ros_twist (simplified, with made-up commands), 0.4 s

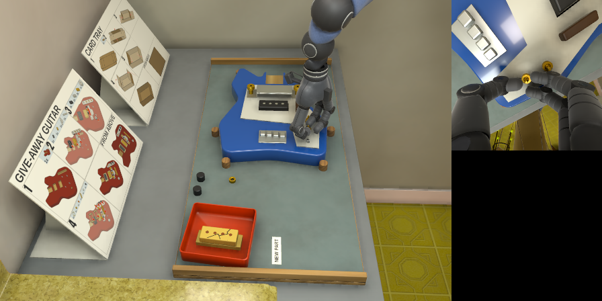R 669 -252 61, -1 0 -100, -39 -92 0, 8, tips 0 -18 159, 15 15 160, -15 9 160. Base. Camera 490 762 911, 29 -68 -67, -93 -35 -5

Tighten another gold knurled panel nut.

twist: {linear: {x: 0.003, y: 0.005, z: -0.001}, angular: {x: 0.00, y: 0.00, z: -0.81}}
gripper: {position: 0.000}
thumb: {thumb_x: 0.000, thumb_y: 0.014, thumb_z: -0.006}
index: {index_x: 0.000, index_y: -0.014, index_z: -0.004}
middle: {middle_x: 0.000, middle_y: 0.003, middle_z: -0.004}
cmd_vel: {linear: {x: 0.000, y: 0.000}, angular: {z: 0.000}}
